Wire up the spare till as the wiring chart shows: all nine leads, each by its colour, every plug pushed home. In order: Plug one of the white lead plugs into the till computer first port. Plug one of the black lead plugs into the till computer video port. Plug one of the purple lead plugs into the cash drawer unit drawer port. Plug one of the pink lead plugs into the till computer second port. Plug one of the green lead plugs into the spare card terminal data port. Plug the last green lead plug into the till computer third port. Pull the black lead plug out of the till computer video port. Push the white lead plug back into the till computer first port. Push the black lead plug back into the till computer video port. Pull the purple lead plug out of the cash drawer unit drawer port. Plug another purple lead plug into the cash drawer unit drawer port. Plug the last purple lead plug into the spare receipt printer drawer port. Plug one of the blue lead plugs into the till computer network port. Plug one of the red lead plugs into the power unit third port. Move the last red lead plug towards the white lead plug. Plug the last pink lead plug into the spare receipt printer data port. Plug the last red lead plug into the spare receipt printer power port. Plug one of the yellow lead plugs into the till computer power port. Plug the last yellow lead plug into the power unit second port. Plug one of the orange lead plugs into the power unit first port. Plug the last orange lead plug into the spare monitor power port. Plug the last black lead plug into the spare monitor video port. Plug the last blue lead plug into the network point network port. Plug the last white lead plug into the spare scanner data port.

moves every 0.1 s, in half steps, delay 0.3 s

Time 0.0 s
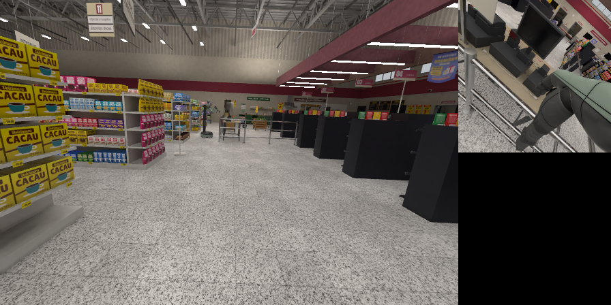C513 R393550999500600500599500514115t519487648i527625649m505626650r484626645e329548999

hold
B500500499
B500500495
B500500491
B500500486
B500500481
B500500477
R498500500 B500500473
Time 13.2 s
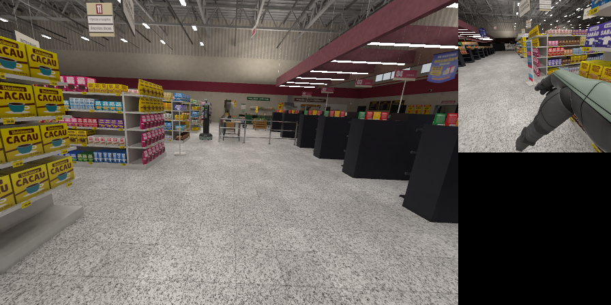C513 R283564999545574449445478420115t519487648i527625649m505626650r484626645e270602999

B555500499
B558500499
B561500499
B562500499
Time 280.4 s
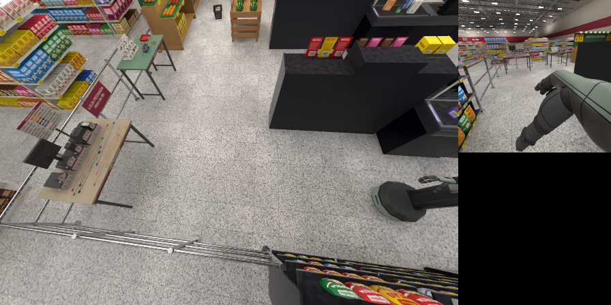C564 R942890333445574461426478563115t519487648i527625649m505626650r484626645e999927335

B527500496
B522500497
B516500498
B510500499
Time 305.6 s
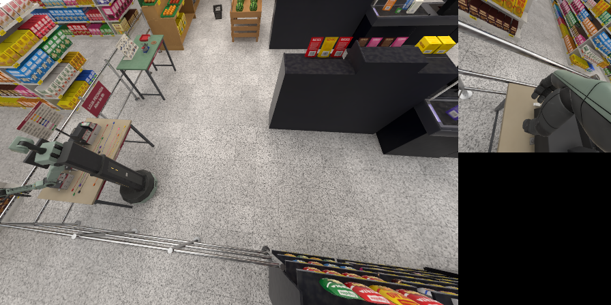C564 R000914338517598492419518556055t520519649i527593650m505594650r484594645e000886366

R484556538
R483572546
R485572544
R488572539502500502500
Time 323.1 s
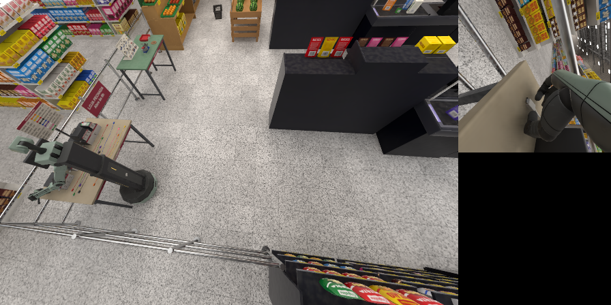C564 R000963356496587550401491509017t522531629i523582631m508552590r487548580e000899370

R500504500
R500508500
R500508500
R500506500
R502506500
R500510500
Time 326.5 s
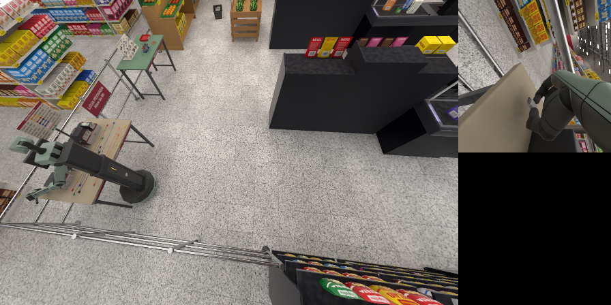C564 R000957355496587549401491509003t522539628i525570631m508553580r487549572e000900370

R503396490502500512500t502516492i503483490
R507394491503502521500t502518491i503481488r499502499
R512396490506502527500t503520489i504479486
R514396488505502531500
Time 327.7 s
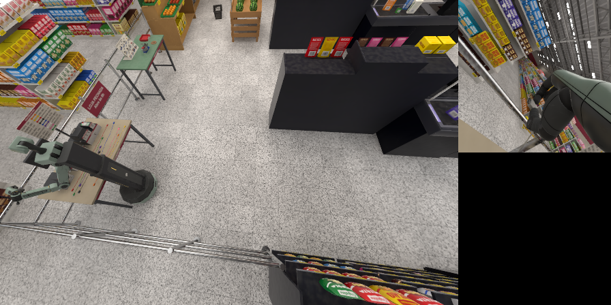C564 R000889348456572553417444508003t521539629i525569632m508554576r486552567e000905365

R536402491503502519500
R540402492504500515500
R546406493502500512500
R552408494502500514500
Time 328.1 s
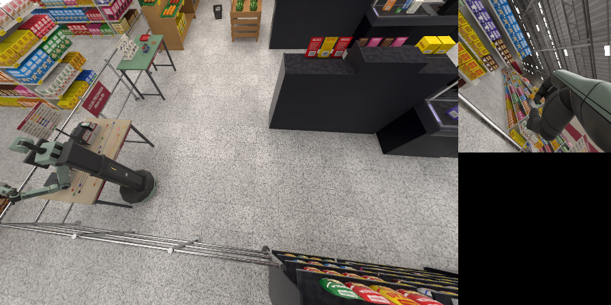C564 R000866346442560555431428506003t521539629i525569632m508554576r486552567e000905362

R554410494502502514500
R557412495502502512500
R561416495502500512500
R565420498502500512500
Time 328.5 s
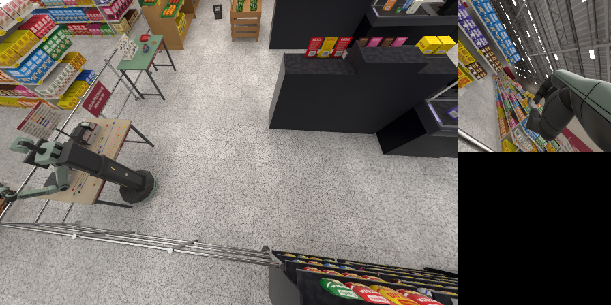C564 R000845344436553556439421505003t521539629i525569632m508554576r486552567e000902356

R571424499502502512500
R577430498502502514500
R583438499504502517500
R591450502504500515500
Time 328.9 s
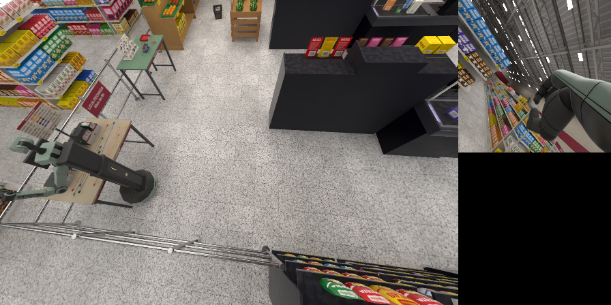C564 R000826344431546556447415504003t521539629i525569632m508554576r486552567e000898349

R598464507502500510500
R601474515501502506500
R599480525
R598486533
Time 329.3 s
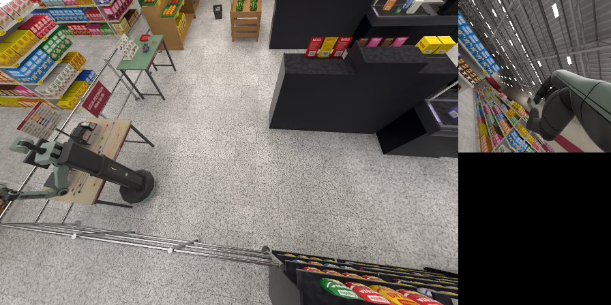C564 R000813344427537557456410503003t521539629i525569632m508554576r486552567e000897342

R596488537
R593490540
R587494540
R572498531
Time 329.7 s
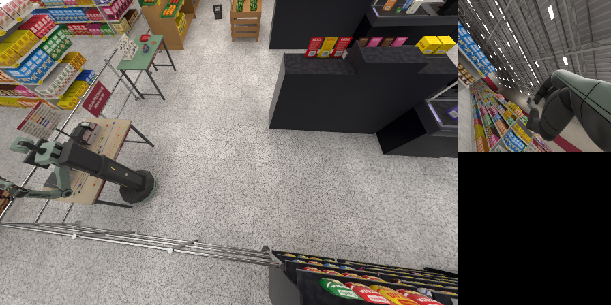C564 R000809350426536557458409503003t521539629i525569632m508554576r486552567e010899338

R553500524
R526500512
hold
Rt504521489i504480487
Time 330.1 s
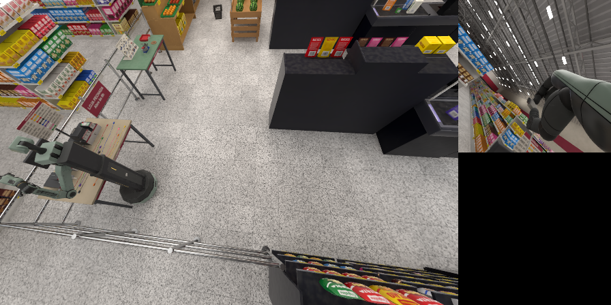C564 R000808358426536557458409503003t521539629i525569632m508554576r486552567e022899334

Rt504516492i503484490m500501499r500500499
Rt503512495i502488493m500501498r500500498
R502498500t502511495i502489493m500501499r500500499
Ri502489494
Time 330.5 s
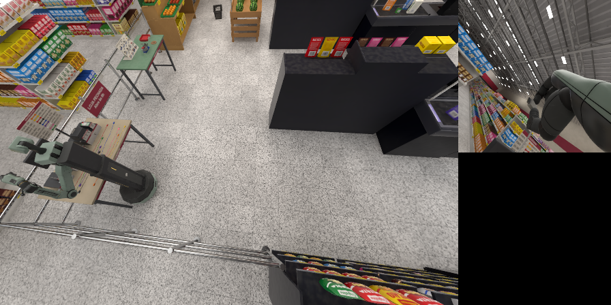C564 R000808359426536557458409503004t522539629i524569632m508554576r486552567e025899334

Rm500500501r500500501
hold
hold
hold
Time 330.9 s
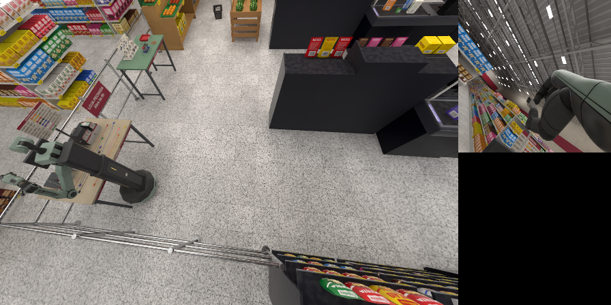C564 R000807359426536558458409503005t523538629i524569631m508555574r486552566e025899334

hold
hold
hold
hold
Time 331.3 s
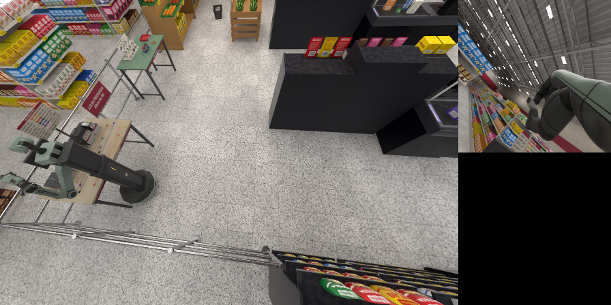C564 R000807359426536558458409503004t523538629i524569631m508555575r486552567e025899334

hold
hold
hold
hold
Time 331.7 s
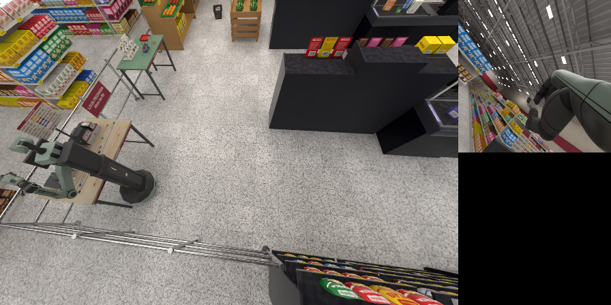C564 R000807359426536558458409503004t523538629i524569631m508555575r486552567e025899334

hold
hold
hold
hold
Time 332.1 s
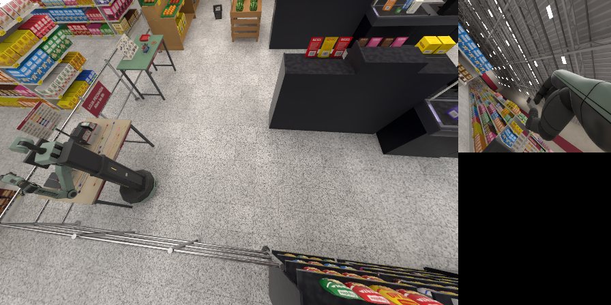C564 R000807359426536558458409503004t523538629i524569631m508555575r486552567e025899334

hold
hold
hold
hold
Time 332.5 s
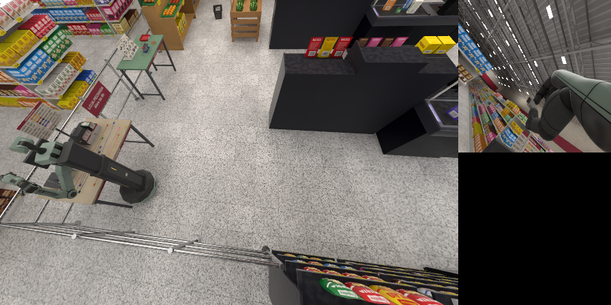C564 R000807359426536558458409503004t523538629i524569631m508555575r486552567e025899334

hold
hold
hold
hold
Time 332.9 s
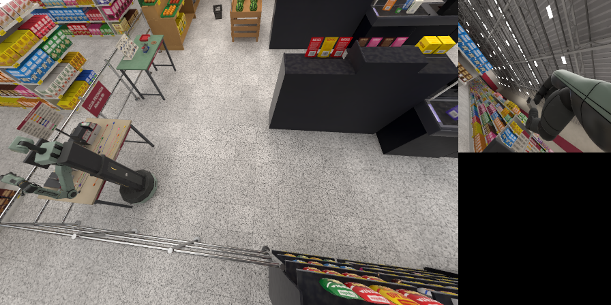C564 R000807359426536558458409503004t523538629i524569631m508555575r486552567e025899334

hold
Rt499512495
hold
hold
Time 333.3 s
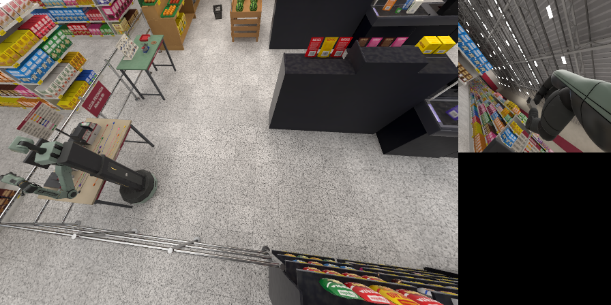C564 R000807359426536558458409503004t523538629i524569631m508555575r486552567e025899334

hold
hold
hold
hold
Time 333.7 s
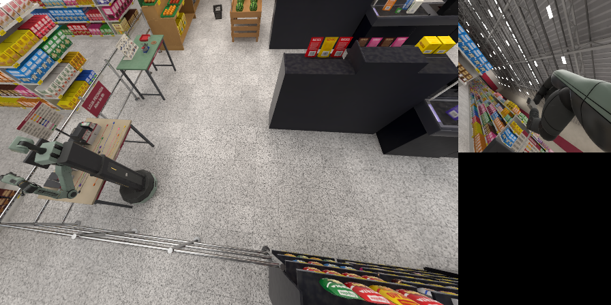C564 R000807359426536558458409503004t521539629i524569632m508555575r486552567e025899334

hold
hold
hold
hold
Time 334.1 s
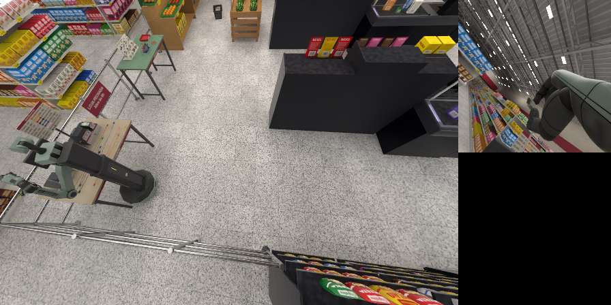C564 R000807359426536558458409503004t521539629i524569632m508555575r486552567e025899334

hold
hold
hold
hold
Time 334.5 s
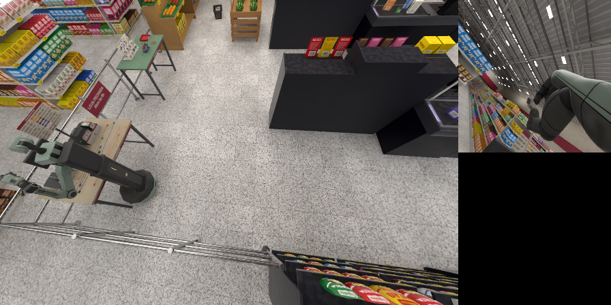C564 R000807359426536558458409503004t521539629i524569632m508555575r486552567e025899334

hold
hold
hold
hold
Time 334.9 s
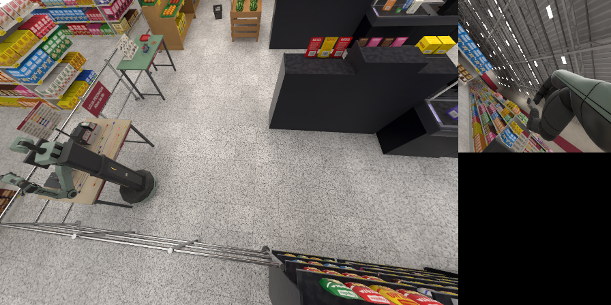C564 R000807359426536558458409503004t521539629i524569632m508555575r486552567e025899334

hold
hold
hold
hold
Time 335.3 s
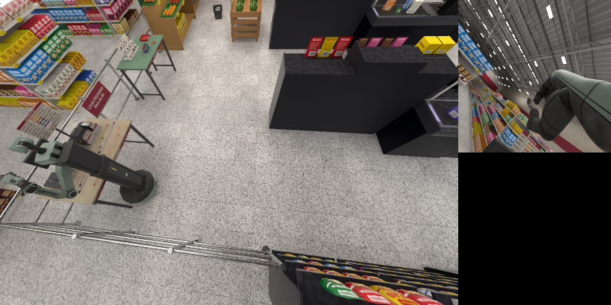C564 R000807359426536558458409503004t521539629i524569632m508555575r486552567e025899334

hold
hold
hold
hold
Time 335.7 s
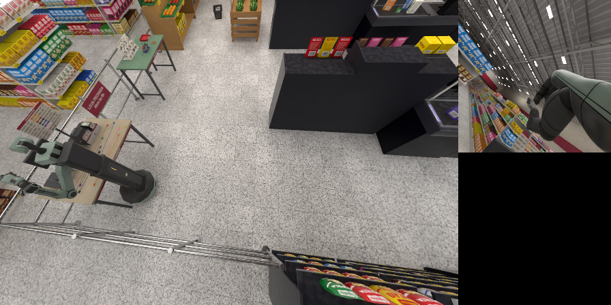C564 R000807359426536558458409503004t521539629i524569632m508555575r486552567e025899334

hold
hold
Rt502511495i502488493
hold
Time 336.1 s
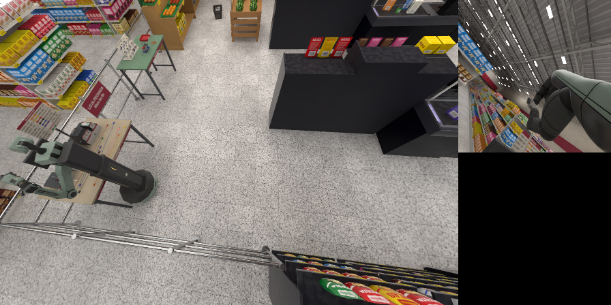C564 R000807359426536558458409503004t521539629i524569632m508555575r486552567e025899334

hold
hold
hold
hold
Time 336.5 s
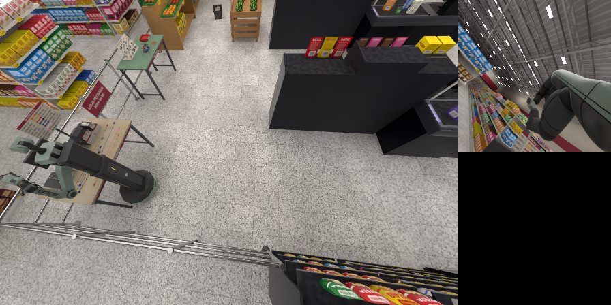C564 R000807359426536558458409503004t522539629i524569632m508555575r486552567e025899334

hold
hold
hold
hold
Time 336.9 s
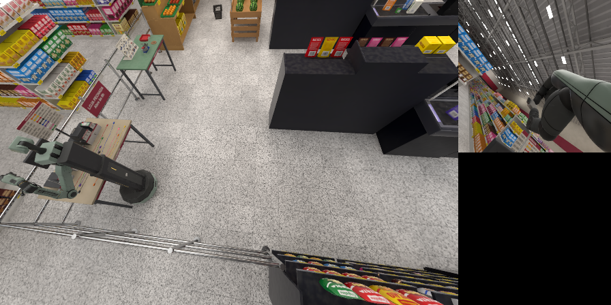C564 R000807359426536558458409503004t522539629i524569632m508555575r486552567e025899334

hold
hold
hold
hold
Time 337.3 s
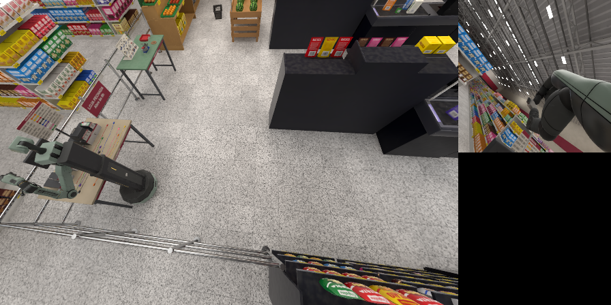C564 R000807359426536558458409503004t522539629i524569632m508555575r486552567e025899334

hold
hold
hold
hold
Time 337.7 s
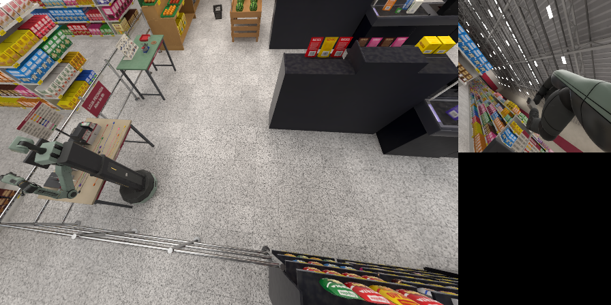C564 R000807359426536558458409503004t522539629i524569632m508555575r486552567e025899334

hold
hold
hold
hold
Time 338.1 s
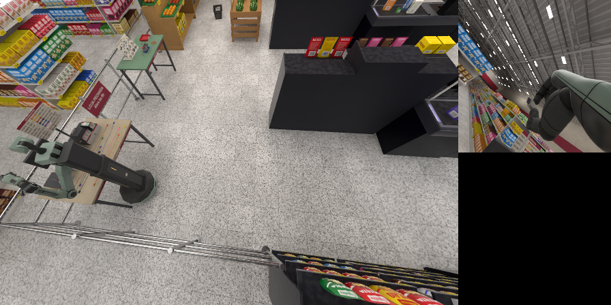C564 R000807359426536558458409503004t522539629i524569632m508555575r486552567e025899334

hold
hold
hold
hold
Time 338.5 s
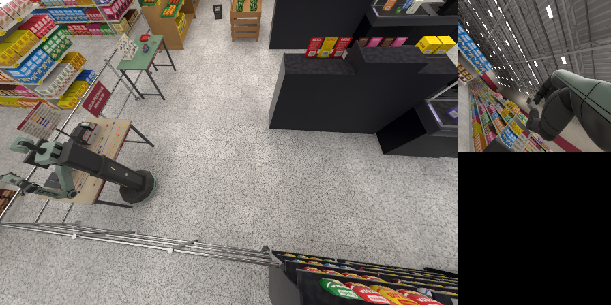C564 R000807359426536558458409503004t522539629i524569632m508555575r486552567e025899334

hold
hold
hold
hold
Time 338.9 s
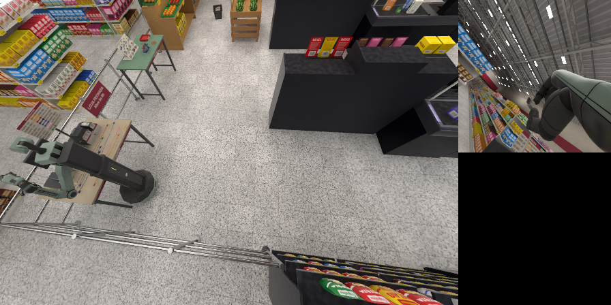C564 R000807359426536558458409503004t522539629i524569632m508555575r486552567e025899334

hold
hold
hold
hold
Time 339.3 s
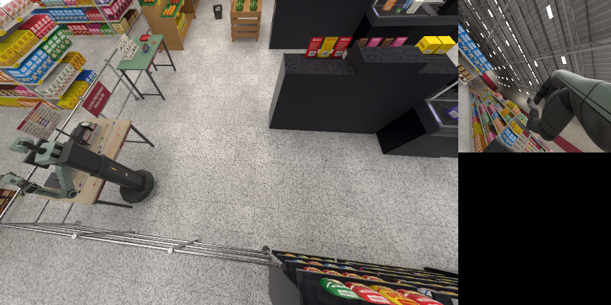C564 R000807359426536558458409503004t522539629i524569632m508555575r486552567e025899334

hold
hold
R498500502
B499500501
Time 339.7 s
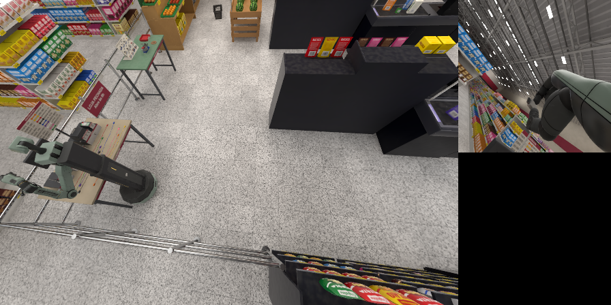C564 R000807359426536558458409503004t522539629i524569632m508555575r486552567e025899334

R496500501 B499500502
R496500501 B498500503
R494500501 B497500504
R491500503500502500500 B496500505
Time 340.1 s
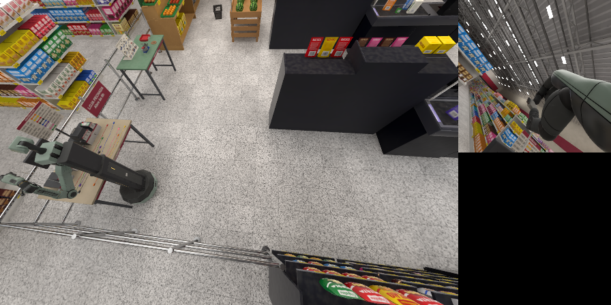C564 R000808359426536557458409503004t522539629i524569632m508555575r486552567e025899334

R490498502 B496500506
R487498504 B495500507
R485500506500502500500 B494500508
R483500507 B493500509
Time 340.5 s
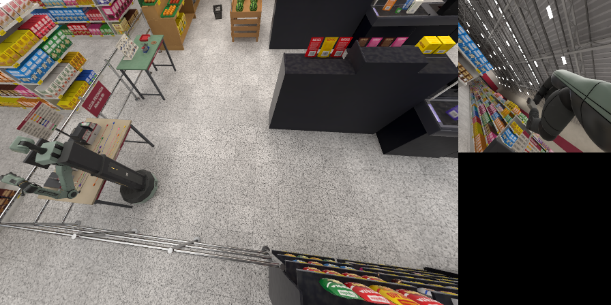C564 R000808359426536557458409503004t522539629i524569632m508555575r486552567e026899334

R481500507500502500500 B493500510
R478500509500504500500 B493500511
R476500511500504500500 B492500511
R474500510500504500500 B491500512
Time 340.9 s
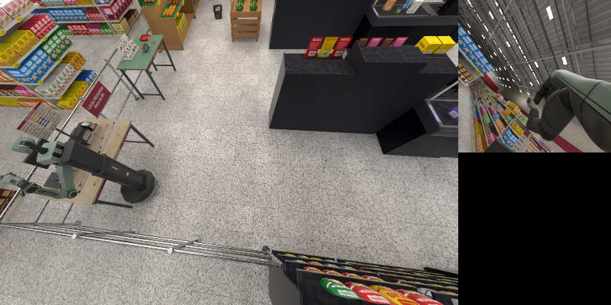C564 R000808358426536556458409502004t522539629i524569632m508555575r486552567e026899334

R474498510500504502500 B490500513
R472498512500504502500 B490500514
R470500512500504500500 B489500515
R468500513500506500500 B488500516
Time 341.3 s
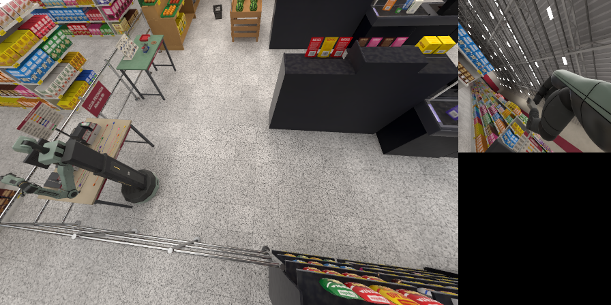C564 R000808357425536556458409502004t522539629i524569632m508555575r486552567e027899335

R467500515500506500500 B488500516
R465500515500506500500 B488500517
R461500516500506500500 B487500518
R461500516500506500500 B487500518
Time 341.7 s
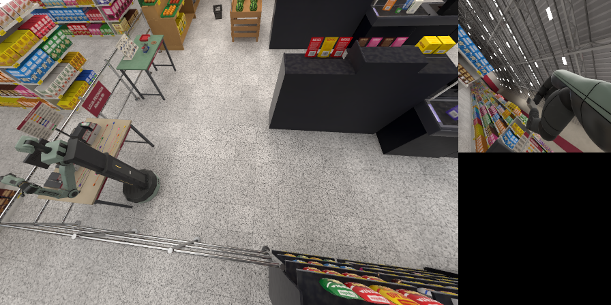C564 R000807357425536556458409502004t522539629i524569632m508555575r486552567e028899336

R461500516500506500500 B486500519
R459500518500506500500 B486500520
R459498518500506500500 B485500520
R457498518500506500500 B485500520
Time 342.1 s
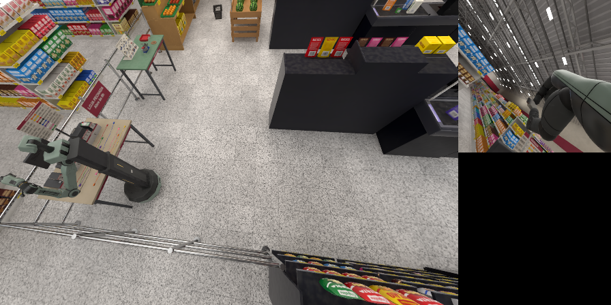C564 R000808356425536556458409502004t522539629i524569632m508555575r486552567e030899338

R457500520500508500500 B485500521
R455500519502508500500 B485500522
R453500519500508502500 B484500522
R453500519500508502500 B483500522
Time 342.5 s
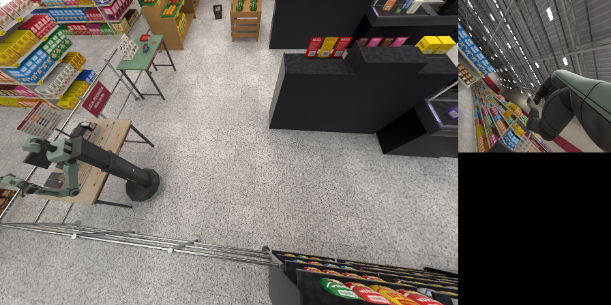C564 R000807355425536555458409502004t522539629i524569632m508555575r486552567e032898340

R452500521500508500500 B483500523
R452500521500508500500 B484499523
R452500521500508500500 B484499523
R450500523500508500500 B483499522
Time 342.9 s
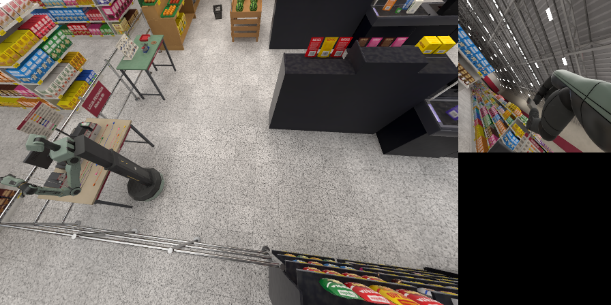C564 R000808355425536555458409502004t522539629i524569632m508555575r486552567e035897343

R448498524500508500500 B483500522
R450498525500508500500 B483500522
R450500523500508500500t501512495i503487492 B483499524
R451500519500508500500t501511495i503488492 B483499524
